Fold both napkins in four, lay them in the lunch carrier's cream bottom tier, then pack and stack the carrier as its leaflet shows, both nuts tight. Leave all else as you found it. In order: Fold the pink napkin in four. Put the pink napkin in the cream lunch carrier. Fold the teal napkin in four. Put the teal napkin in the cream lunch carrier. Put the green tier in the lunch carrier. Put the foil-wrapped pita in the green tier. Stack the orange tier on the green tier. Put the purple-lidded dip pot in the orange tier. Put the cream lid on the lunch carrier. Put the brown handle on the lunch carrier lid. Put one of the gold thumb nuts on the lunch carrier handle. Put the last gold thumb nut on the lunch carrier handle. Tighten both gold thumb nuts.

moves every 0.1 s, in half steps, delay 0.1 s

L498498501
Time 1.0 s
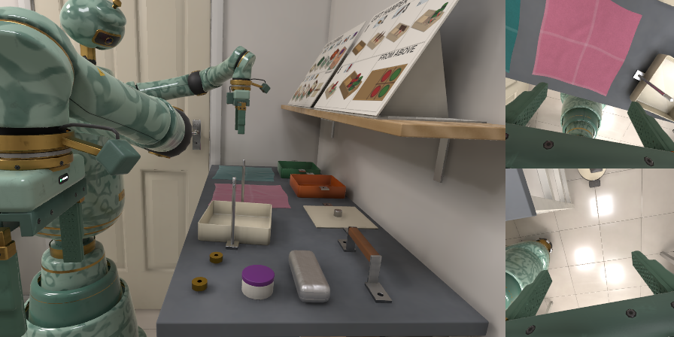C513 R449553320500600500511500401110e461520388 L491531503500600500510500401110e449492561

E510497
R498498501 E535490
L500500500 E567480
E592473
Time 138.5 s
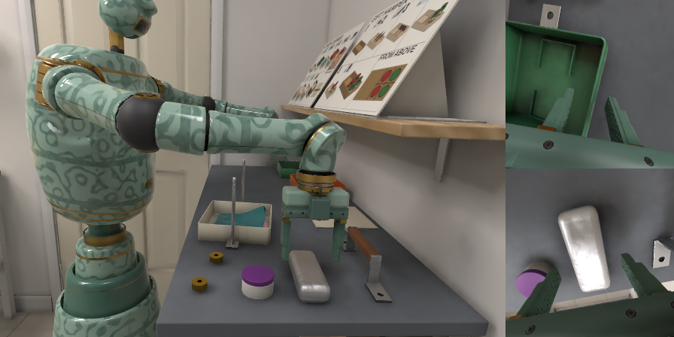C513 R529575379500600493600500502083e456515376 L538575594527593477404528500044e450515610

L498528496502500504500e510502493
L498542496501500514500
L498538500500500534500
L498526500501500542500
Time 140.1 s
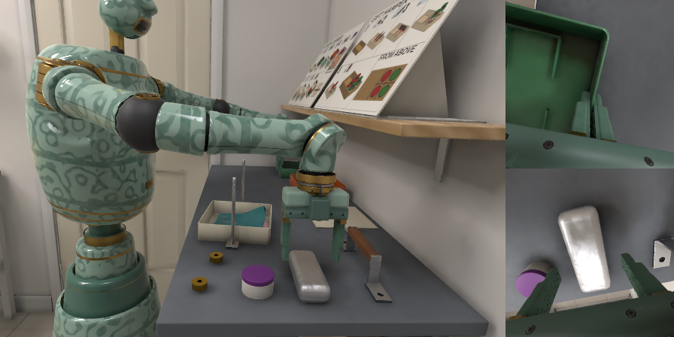C513 R529575379500600493600500502083e456515376 L537584593500598478400500500003e467517593

hold
hold
L490496499
L465486492
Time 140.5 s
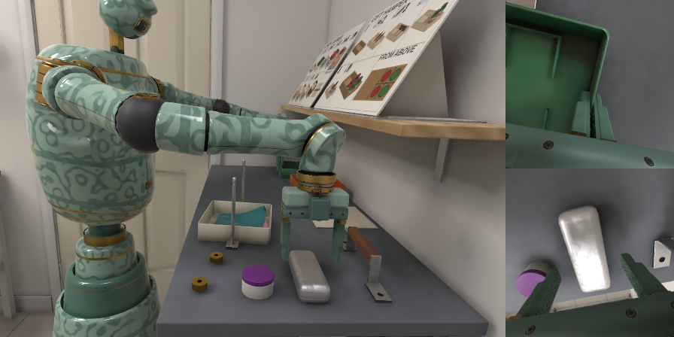C513 R529575379500600493600500502083e456515376 L537584593500598478400500500003e467517593

L441472482
L423458463498502498500
L424446443
L435436428498504500500
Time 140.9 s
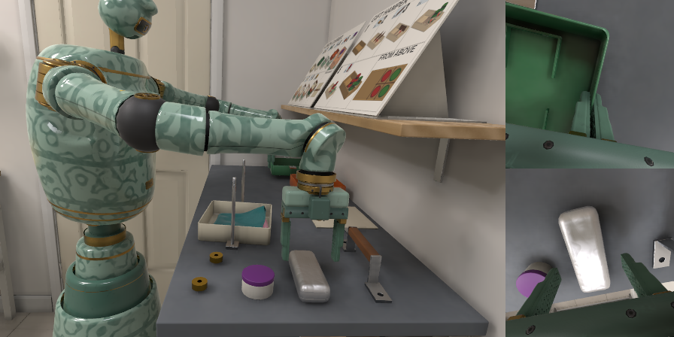C513 R529575379500600493600500502083e456515376 L524579588500598479400500501003e455514606

L447430421
L451430419498506500500
L453428421498506500500e487468511
L453428421498506500500
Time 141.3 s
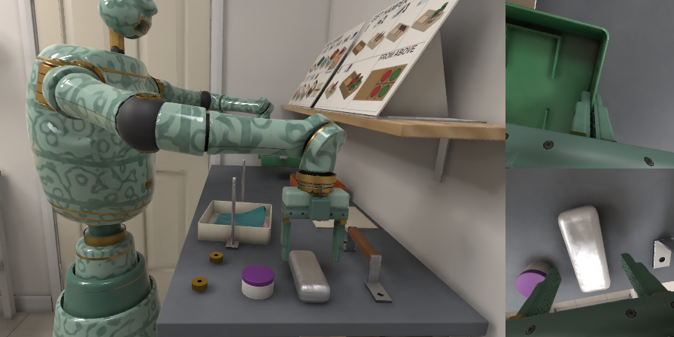C513 R529575379500600493600500502083e456515376 L513565572499598479400500504003e447509613

L455428421
L455428421498504500500
L455430419498506500500
L454436413498506498500
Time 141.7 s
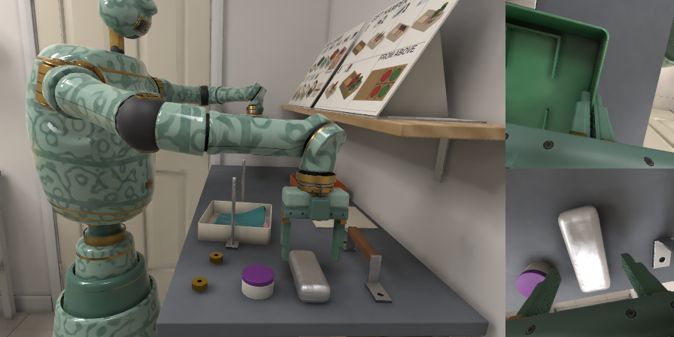C513 R529575379500600493600500502083e456515376 L503551556498598479400499506003e447503613

L458444407498504498500
L459452400498504498500
L465464396
L469476392
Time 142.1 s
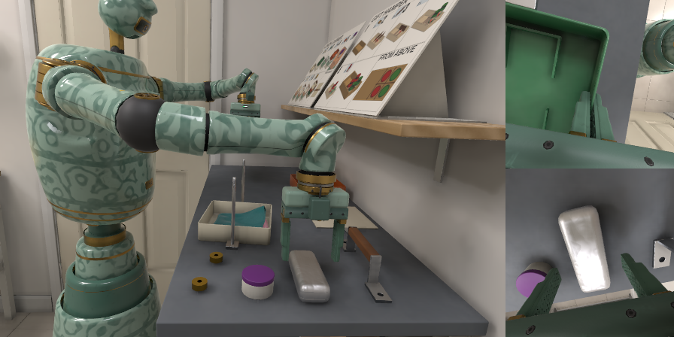C513 R529575379500600493600500502083e456515376 L495541537498598479400500509003e453498609

L473486390
L474494387
L476496387
L476496387
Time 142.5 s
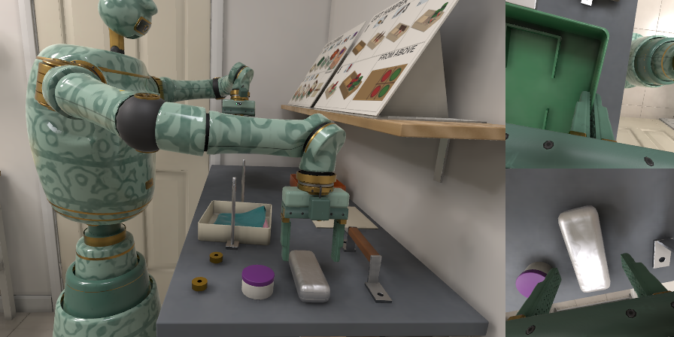C513 R529575379500600493600500502083e456515376 L489539513497598479400499509003e466495596

L479496389
L477498389
L479498389
L479498389
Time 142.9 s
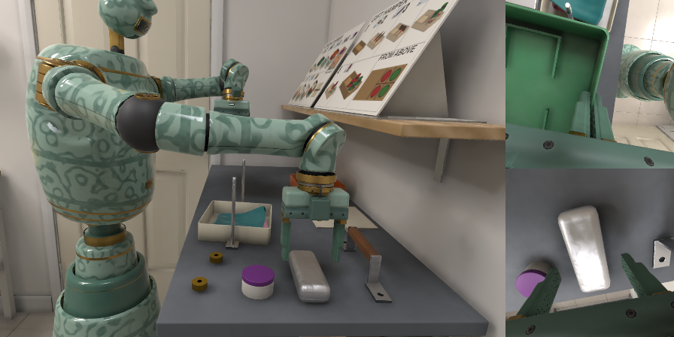C513 R529575379500600493600500502083e456515376 L484539490497598479400499509003e477492577

L479496389
L479496389
L478496387498500498500
L478498387
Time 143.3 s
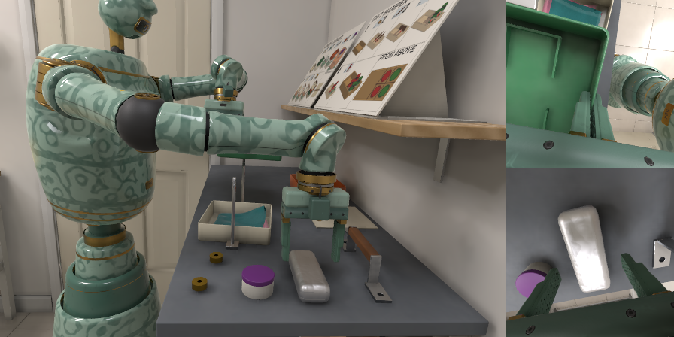C513 R529575379500600493600500502083e456515376 L479539467497598479400499509003e482489555

L479498389
L479500389
L482514409
L488536441
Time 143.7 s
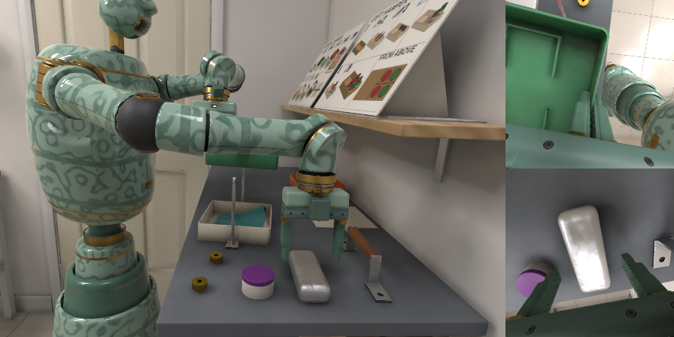C513 R529575379500600493600500502083e456515376 L474540444497598479400499510003e481488531

L496550472
L501548490
L502534498
L500514500500500498500
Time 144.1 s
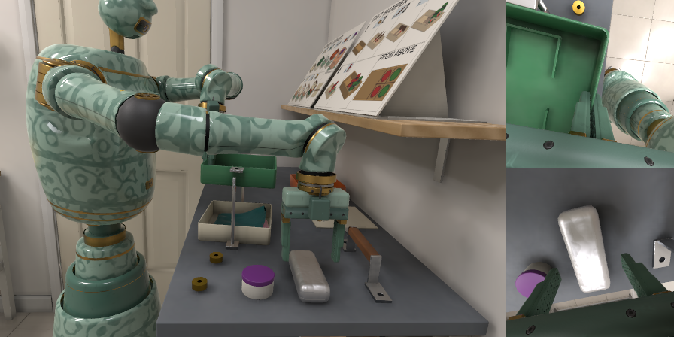C513 R529575379500600493600500502083e456515376 L473550438497598478400499509003e480494523

hold
hold
L500498502
L500498502500500496500
L496498502
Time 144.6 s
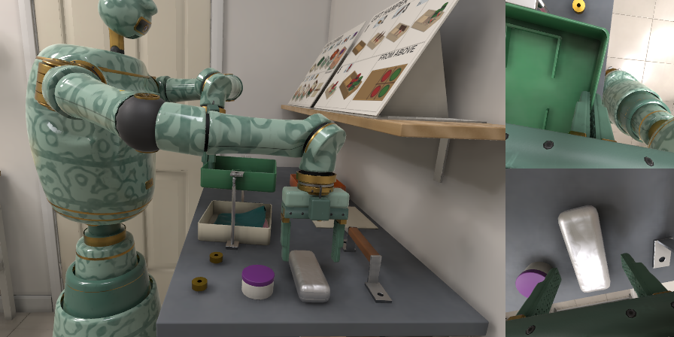C513 R529575379500600493600500502083e456515376 L473551438497598478400499509003e480496523

L492498503502500496500
L492502501
L494506500
L498508500
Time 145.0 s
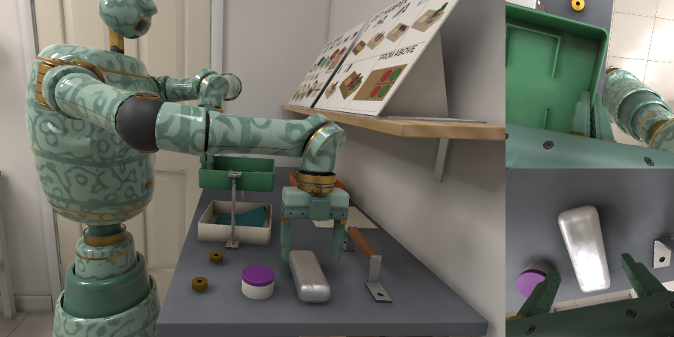C513 R529575379500600493600500502083e456515376 L472552438498598479400500509003e480495523

L500508502
L500508502
L498510500
L498510500
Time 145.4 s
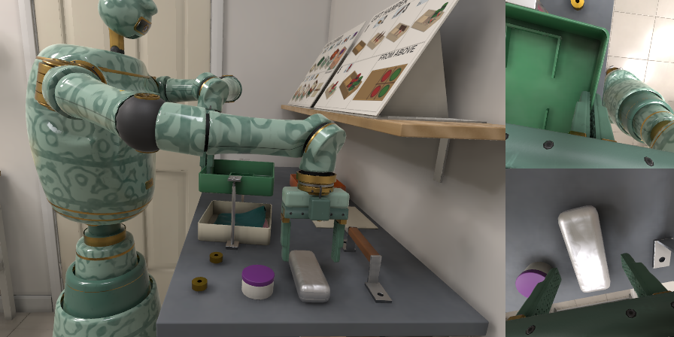C513 R529575379500600493600500502083e456515376 L472554438498598479400500509003e480497523

L498508500
L500508500
L500508500
L498508502
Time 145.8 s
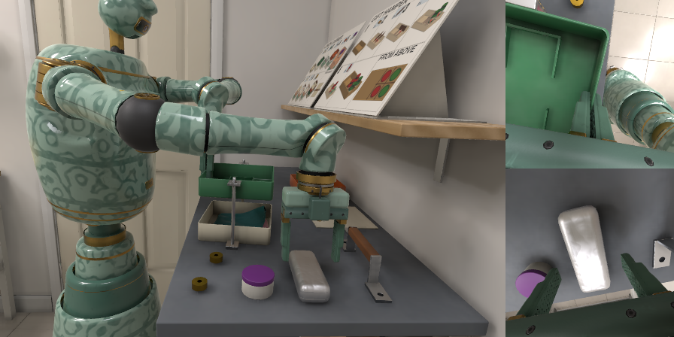C513 R529575379500600493600500502083e456515376 L472557438498598479400500509003e480498523

L498510502
L500508502
hold
hold
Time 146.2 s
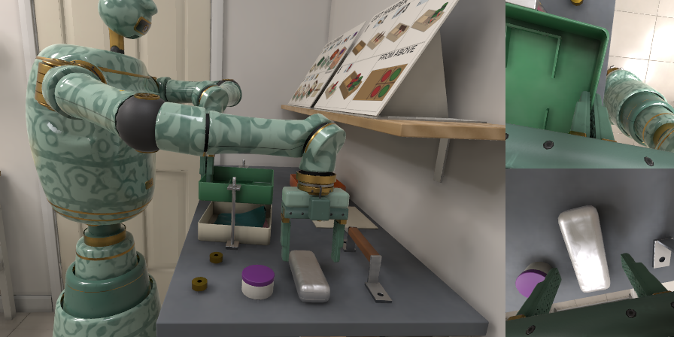C513 R529575379500600493600500502083e456515376 L472559438498598479400500509003e480500523

hold
R494516504 L498518500
R492534507 L498538500
R492544503500502500500 L498548498498500498500
R496538502 L498546500
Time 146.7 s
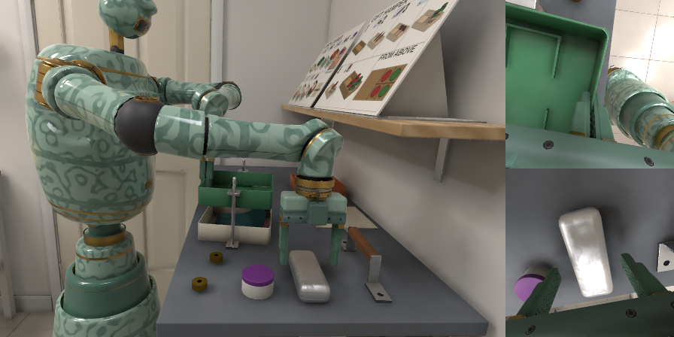C513 R528579380500600493600500502083e456517376 L472563438498598479400500509003e480503523

R498520500 L498538500
L498528502
L498514500
hold
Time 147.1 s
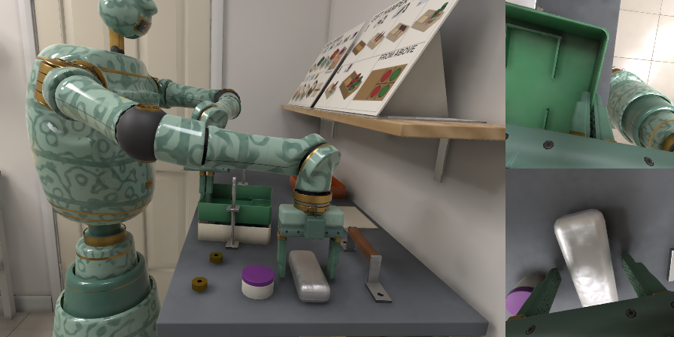C513 R528584380500600493600500501083e456519377 L471572438498598478400501510003e480508522

hold
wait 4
R500498502
hold
hold
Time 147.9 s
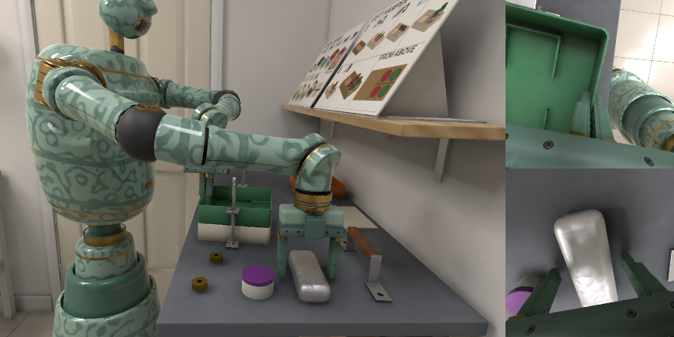C513 R528584380500600493600500501083e456519377 L471573438498598478400501510003e480509522

R498498500
R498498500500500500497 L500498502500500500540
L500498502500500500540
R498498500500500500497 L498498500500500498531
L498500500
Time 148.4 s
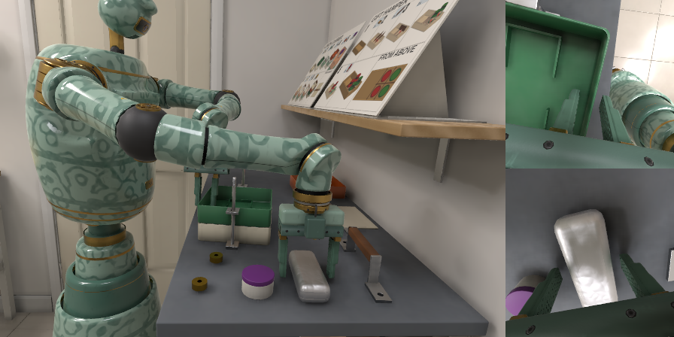C513 R528584380500600493600500501080e456519377 L471572438498598478400500510043e480509523

R498498500500500500497
hold
R500498502500500500497
hold
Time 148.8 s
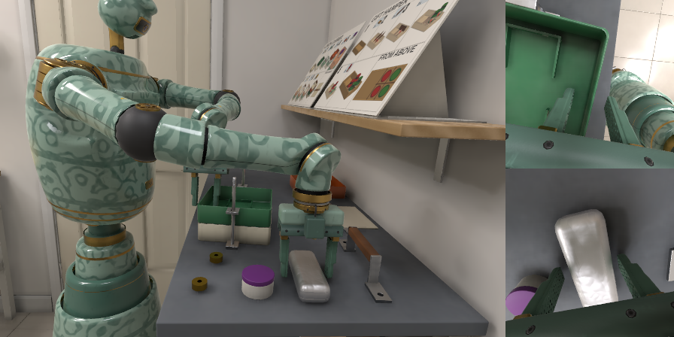C513 R528584380500600493600500501074e456519377 L471573438499598478400501510044e480509522

R500500500500500500497
hold
R498498500500500500497
hold
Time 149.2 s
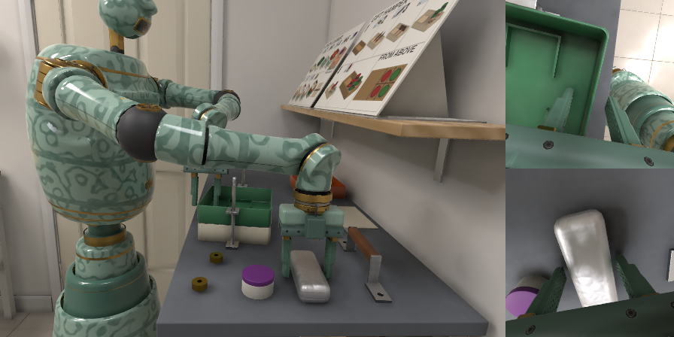C513 R528584380500600493600500501068e456519377 L471573438499598478400501510044e480509522

R498498500500500500497
hold
R500500500500500500497
hold
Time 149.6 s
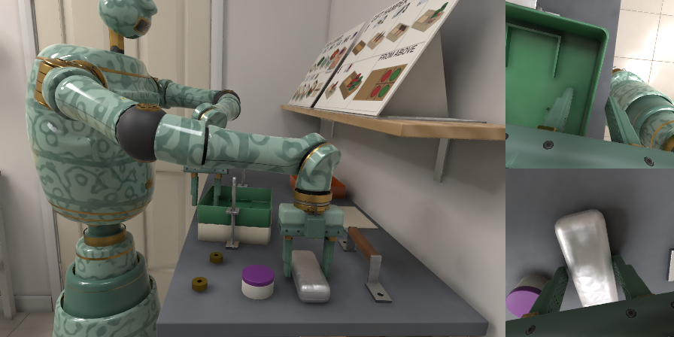C513 R528584380500600493600500501062e456519377 L471573438499598478400501510044e480509522

R500498502500500500497
hold
R498498500500500500497
hold
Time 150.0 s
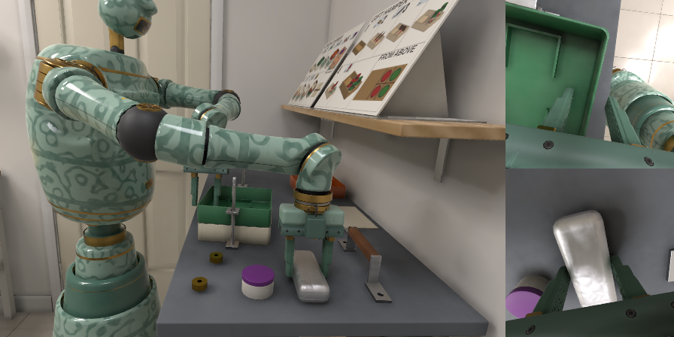C513 R528584380500600493600500501056e456519377 L471573438499598478400501510044e480509522

R498498500500500500497
hold
L500494500
L500474500
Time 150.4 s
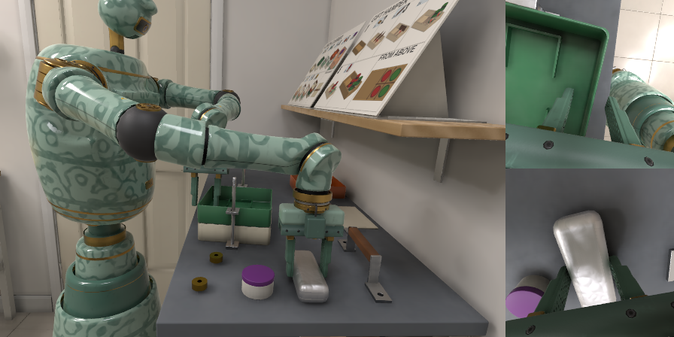C513 R528584380500600493600500501053e456519377 L471573438499598478400501510044e480509522

L498452504
L497434522
L497430546
L503438574
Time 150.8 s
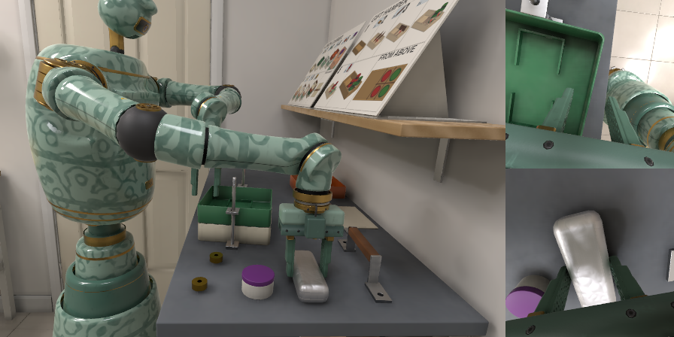C513 R528584380500600493600500501053e456519377 L471564440499598478400501510044e481503525

L510454596
L525472605502498496500
L537486608501496492500
L547494605501494490500
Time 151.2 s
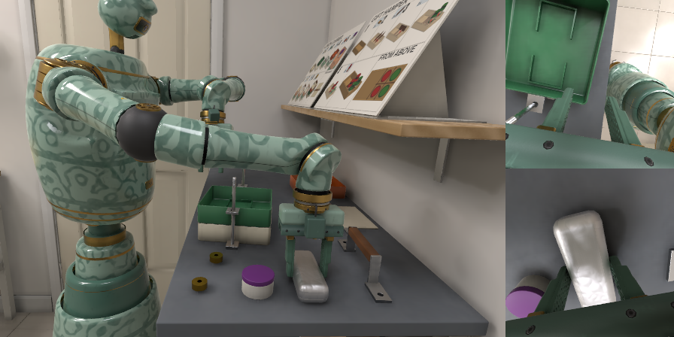C513 R528584380500600493600500501053e456519377 L474554458501597478400503509044e483495542

R500496500 L551498605501494492500
R500478500 L555500605501496492500
R498456500 L555502601501496490500
R498430502 L559508596501494490500
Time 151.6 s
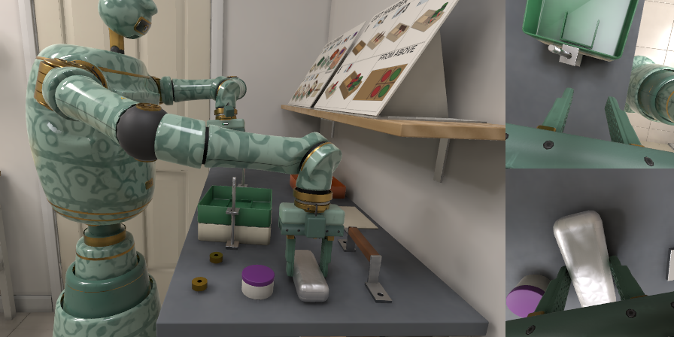C513 R528582380500600493600500501053e456519377 L485553479508597477401510505044e481495565

R496414504e497454486 L564516592501494490500
R495402510500502500500 L574524585501494490500
R491396513 L579532579501494490500
R489394519500502500500 L581538573499496490500
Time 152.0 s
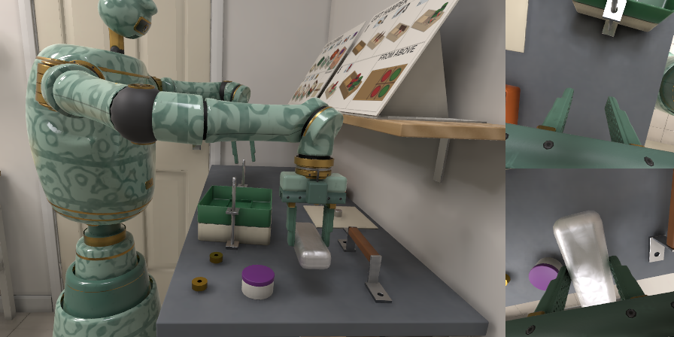C513 R527566381500600493600500501053e455510374 L499556498516596478401517502044e475499582

R484398527500504500500 L581540569499496488500
R475410544 L585540569501494488500
R464428561500504502500 L586538564501494488500
R455454577500504502500 L584536557499496492500
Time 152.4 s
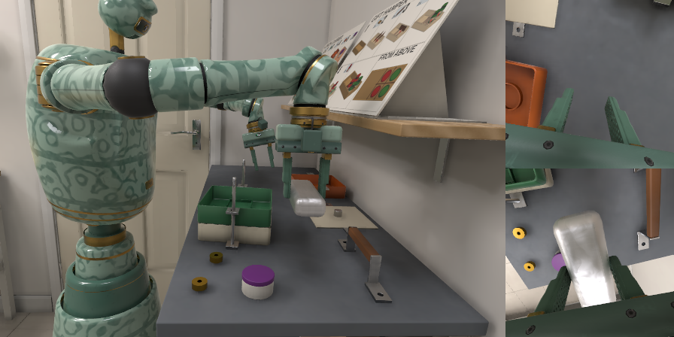C513 R524545387501600493600499499053e454500372 L517564513524595478403524498044e471506590

R448474588500504500500 L582532551500498494500
R444488592500504502500 L583528543
R444494592500504502500 L581524537
R444498594502504502500 L564518528
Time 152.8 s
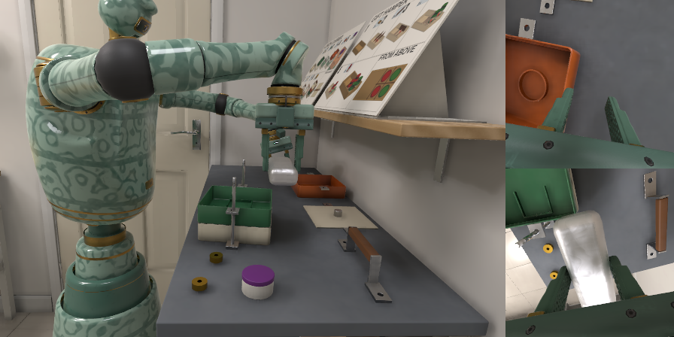C513 R514539404500600492600499496053e452495371 L534571523527594479404527497044e470512589

R442500594502504502500 L545512517
R442498594 L523506509
R444502592500504500500
R451518583
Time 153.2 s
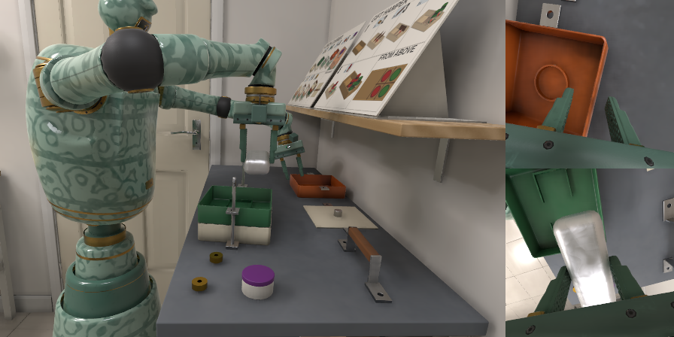C513 R503539423500600493600500493053e454491373 L544575528527594479404527497044e472514585

R458540569502502502500
R475564542
R487580519
R494586504
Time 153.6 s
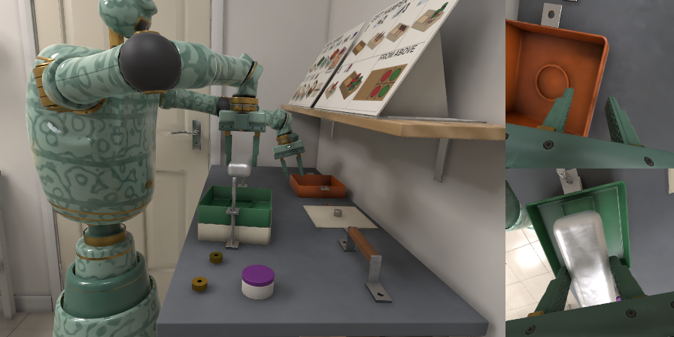C513 R495547437499600493600500491053e459493378 L545575528528594479404528497044e472514585

R496582502
R498564502
R500544502
R500522500
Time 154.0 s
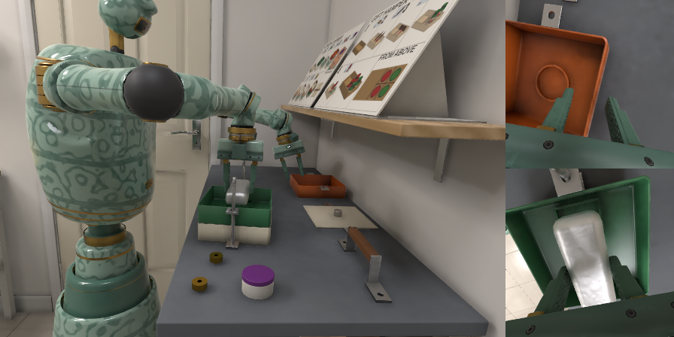C513 R494563438499600493600500492053e459504378 L545575528528594479404528497044e472514585

hold
hold
hold
R496506502500502498500 L496520496500500502500
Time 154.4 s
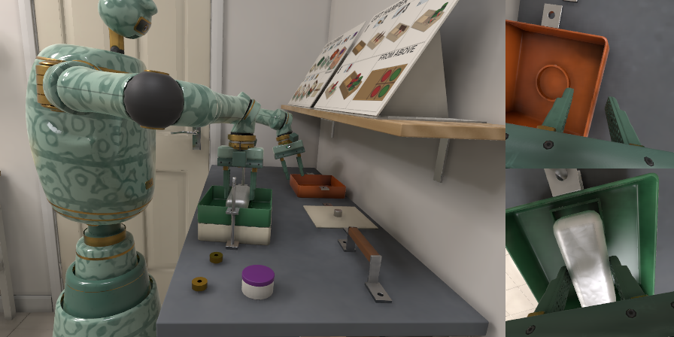C513 R494566438499600493600500491053e459506378 L545575528528594479404528497044e472514585

R494514504 L494540496501500508500
R494518504 L494544498500500526500
R498518502 L498534498499500540500
R500514500 L500520496496500536500
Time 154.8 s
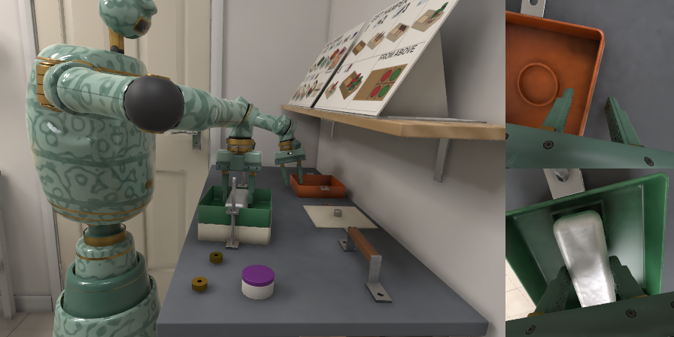C513 R493570438500600493600499491053e459508378 L544582527516596479401515496044e474517581

R500508500 L498510498498502524500
R498502500
L498498500500500502500
hold
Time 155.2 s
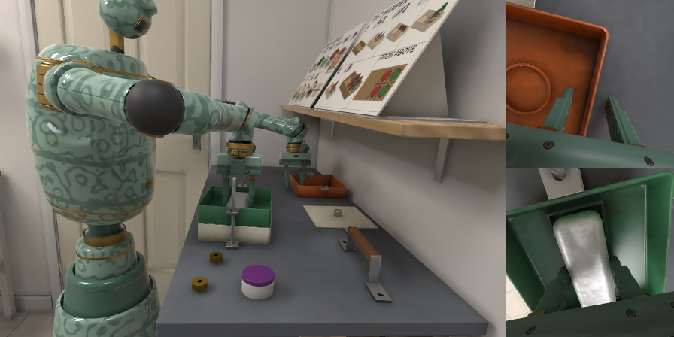C513 R494571438500600493600499491053e459509379 L544584527501597477400500497044e478518571

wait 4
R500500500
hold
hold
R498500500500500500533 L500500500500500500460
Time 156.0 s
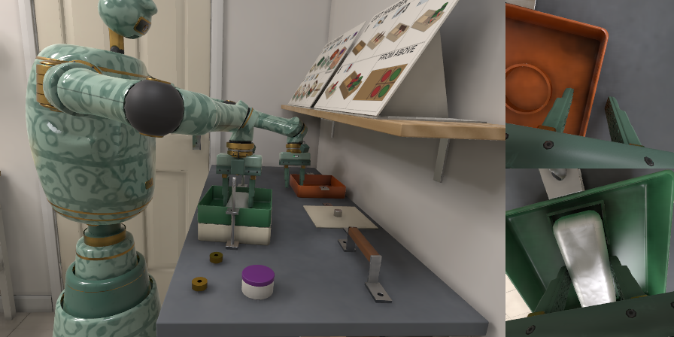C513 R494571438500600493600500491053e459509379 L544584527501597477400500497044e478518571

L500500500500500500460
L498498500500500500460
L498498500
hold
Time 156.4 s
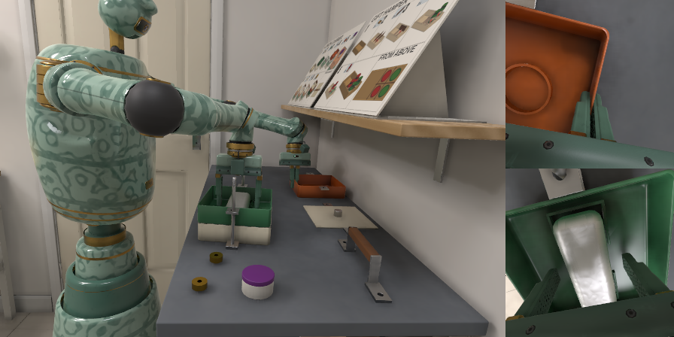C513 R494572438500600493600500491086e459509379 L544584527501597477400500497003e478518571

hold
R500496500
R500478500
R500454500 L496496500
R498426500 L476490496
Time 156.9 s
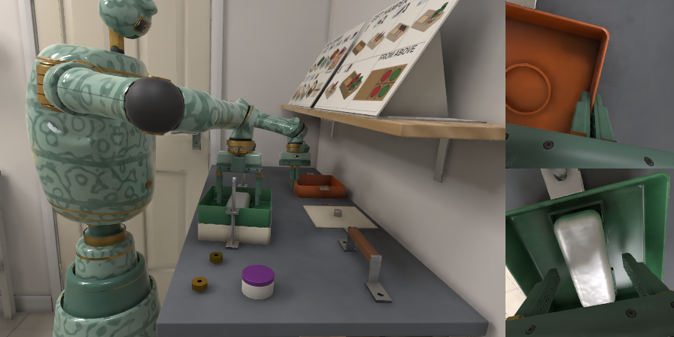C513 R494569438500600493600500491086e459508379 L544584527500597477400500497003e478518570

R498404500 L449480491
R498394498 L423470483
R499396488500498500500 L404460476500502500500e474472566
R505422458500486500500 L408444466500504500500e481462549
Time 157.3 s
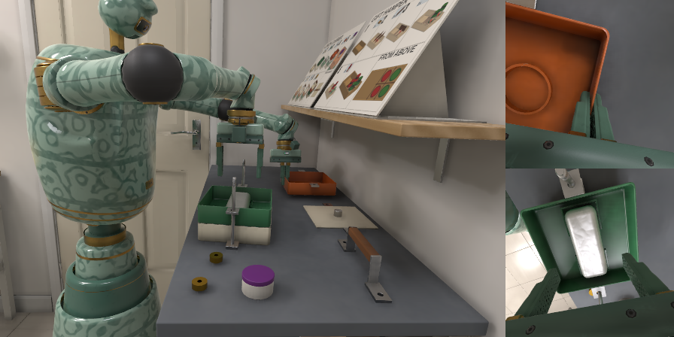C513 R494549438500600493600499491086e459496378 L532580524501597478400500496003e475516580

R511450425502474502500 L423426461500508502500e490456529
R516474405502468502500 L433416458500508502500e495454516
R517488397502464502500 L437412456498508500500e499452508
R517494395502464502500 L437410458498508498500
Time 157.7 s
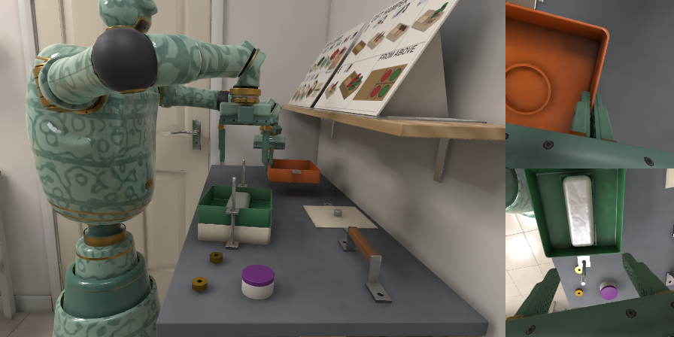C513 R497539422501600495600500510086e452492370 L516566517499598478400499501003e472508587

R515494395502464502500 L437410458500508500500
R515494395502464500500 L437416452500508500500
R517494397502464500500 L438422442500510500500
R517496397502466502500 L441434430
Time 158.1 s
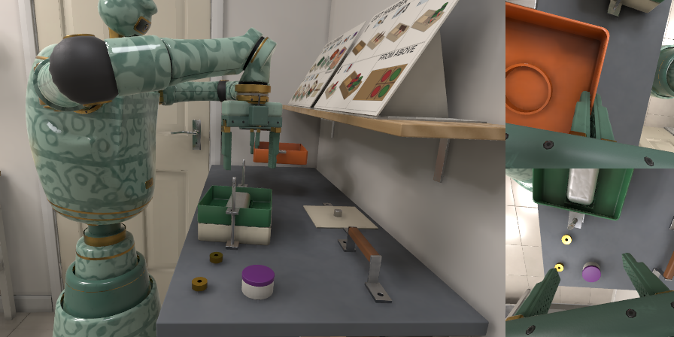C513 R500538400501600498593500536086e442497362 L503548507498597478400499506003e472497587

R515502397500464502500 L444446418500506498500
R516518403502462500500 L450464405
R512538413502466500500 L453478397
R510562439500478500500 L459490394
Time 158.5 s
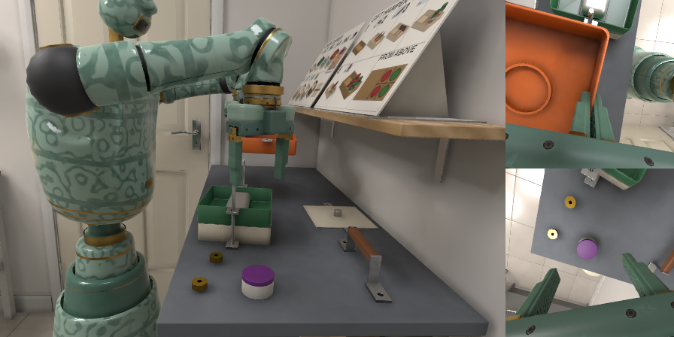C513 R504540379500600501581500559086e436501358 L491539490498598479400499509003e477489576

R506576464 L463496394
R503584484 L465498396
R500588496 L463498394
R500588502 L463498392498500498500
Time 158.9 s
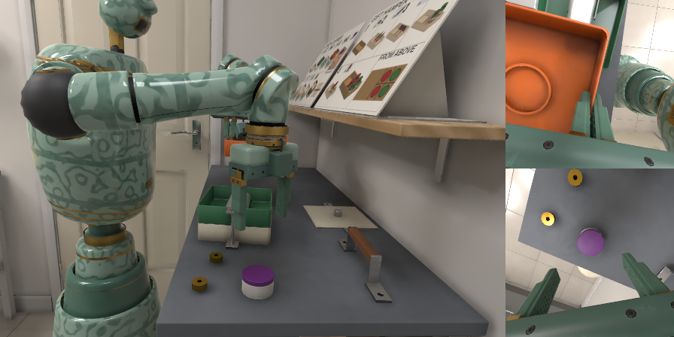C513 R505557372499600500576500564086e434508357 L483539468497598479400499509003e482485555

R500584502 L463498392
R498566502 L465500396
R498544502 L468508404
R498522502 L475528431
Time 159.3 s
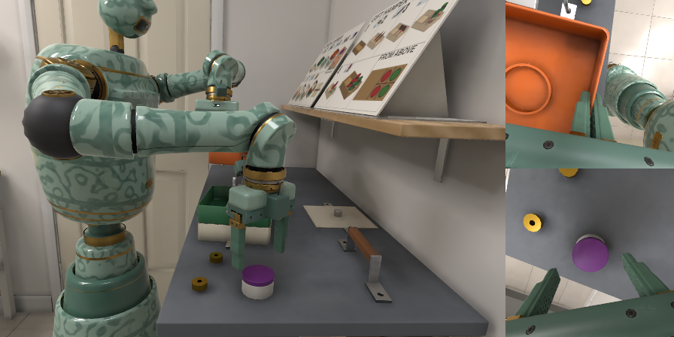C513 R505573372499600500577500564086e434515358 L475540445497598479400499509003e481484533

L487548463
L497552486
L500542498
L500522502
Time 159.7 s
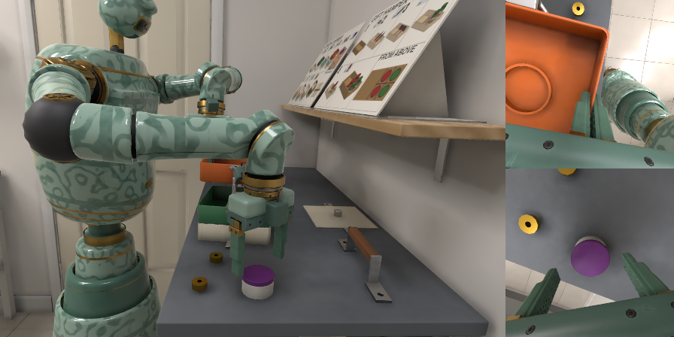C513 R505574372500600500577500564086e434516358 L473549438497597478400499509003e479489523

hold
hold
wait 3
L502498502
hold
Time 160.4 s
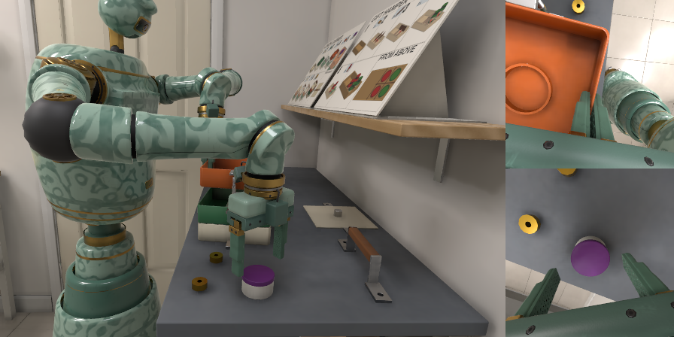C513 R505574372500600500577500564086e434516358 L473551438497597478400499509003e480491523

L500496502500500496500
L498496500
hold
L498500500
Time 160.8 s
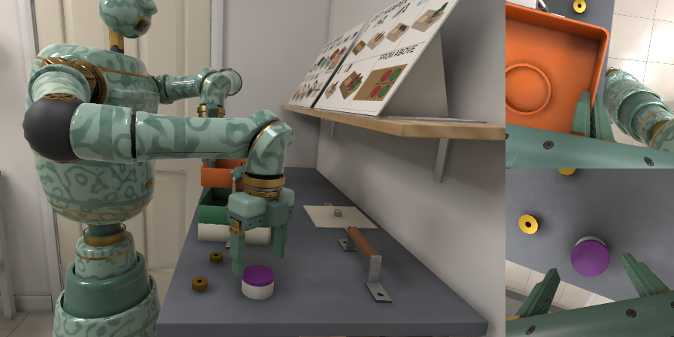C513 R505574372500600500577500564086e434516358 L473551438498597478400500509003e480491523

L494502500
L490504501498502496500
L492504501
L496506500500500498500
